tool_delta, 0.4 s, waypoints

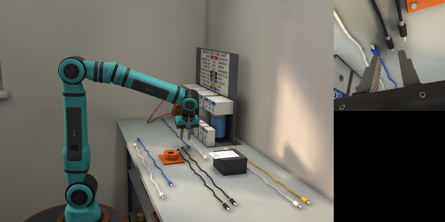R 93 540 1680, -8 92 37, -98 0 -21, 29. Camera 623, 0 24 97, 100 0 0

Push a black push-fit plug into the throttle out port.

R505500550497454495500
